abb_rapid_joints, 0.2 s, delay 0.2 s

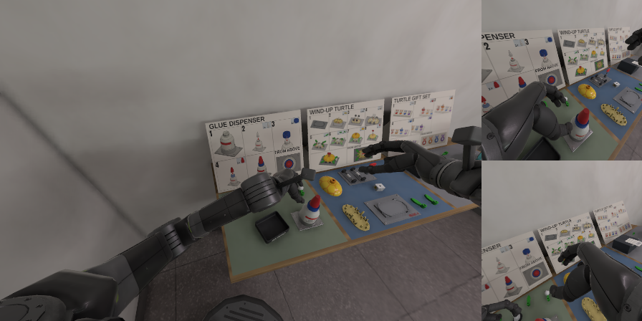R joints 143 76 -139 127 -131 33 -68, 494 -244 284, 37 64 -67, 91 -38 14, 52, tips 15 13 125, 24 80 126, 7 80 125, -10 40 66, -21 39 60. L joints 42 9 -51 118 12 -85 85, 450 -93 159, 13 -63 -77, -99 -15 -4, 42, tips 15 -18 124, 24 -75 125, 6 -75 125, -10 -40 66, -21 -39 60. Torso joints 266. Base. Camera 106 16 582, 72 17 -67, 22 -98 -2
T_ROB_R: MoveAbsJ [142.8,76.2,-138.8,127.1,-130.7,33.0,-68.5], vmax, fine, tool0;
T_ROB_R: g_MoveTo 51.9;
T_ROB_R: Set_thumb [15.3,13.2,124.5];
T_ROB_R: Set_index [23.8,79.9,125.6];
T_ROB_R: Set_middle [6.5,80.3,125.4];
T_ROB_R: Set_ring [-9.9,40.1,66.4];
T_ROB_R: Set_little [-21.3,39.3,59.9];
T_ROB_L: MoveAbsJ [42.0,8.9,-51.0,118.2,11.7,-85.1,85.2], vmax, fine, tool0;
T_ROB_L: g_MoveTo 42.0;
T_ROB_L: Set_thumb [15.1,-18.1,124.3];
T_ROB_L: Set_index [23.6,-75.5,125.4];
T_ROB_L: Set_middle [6.0,-74.8,125.3];
T_ROB_L: Set_ring [-9.6,-40.4,66.3];
T_ROB_L: Set_little [-21.4,-39.2,59.8];
Set_torso [266.1];
Set_base [0.0,0.0,0.0];

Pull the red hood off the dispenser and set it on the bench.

T_ROB_R: MoveAbsJ [129.4,83.8,-131.6,121.4,-105.2,31.6,-110.9], vmax, fine, tool0;
T_ROB_R: g_MoveTo 51.6;
T_ROB_R: Set_thumb [15.3,13.1,124.5];
T_ROB_R: Set_index [23.7,80.1,125.6];
T_ROB_R: Set_middle [6.6,80.3,125.4];
T_ROB_R: Set_ring [-9.8,40.3,65.9];
T_ROB_R: Set_little [-21.1,39.3,60.1];
T_ROB_L: MoveAbsJ [44.6,4.9,-55.2,111.8,11.1,-86.8,86.6], vmax, fine, tool0;
T_ROB_L: g_MoveTo 42.2;
T_ROB_L: Set_thumb [15.2,-17.8,124.3];
T_ROB_L: Set_index [23.7,-75.0,125.5];
T_ROB_L: Set_middle [6.0,-75.0,125.3];
T_ROB_L: Set_ring [-10.2,-40.4,66.1];
T_ROB_L: Set_little [-21.3,-39.3,59.8];
Set_base [0.0,0.1,0.0];
